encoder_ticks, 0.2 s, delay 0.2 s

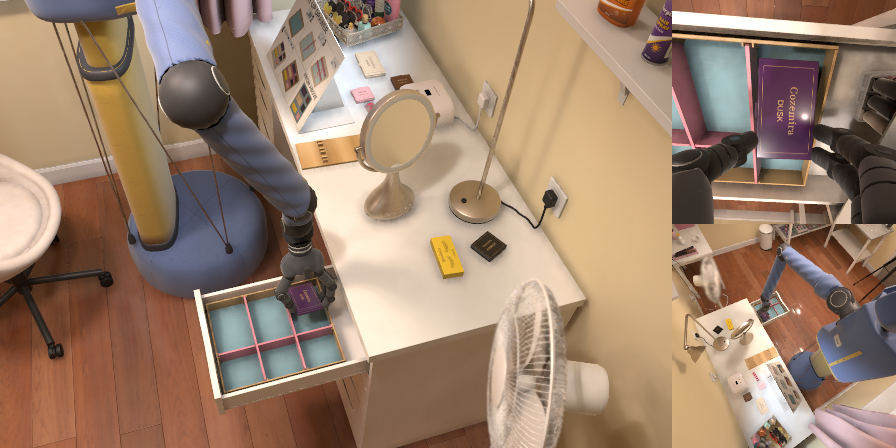R joints 49 78 -114 92 -26 -26 91, 369 -771 94, 5 -27 -96, 99 16 1, 64, tips 0 -43 176, 15 44 178, -15 44 178. Torso joints 932. Base. Camera 291 -1694 1558, 10 62 -77, 99 -14 2
2611,2930,750,3098,1752,1747,3085,64,0,-43,176,15,44,178,-15,44,178,932,0,0,2048

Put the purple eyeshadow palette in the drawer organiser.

2584,2899,749,3060,1778,1756,3087,49,0,-20,171,15,23,174,-15,24,175,932,0,0,2048
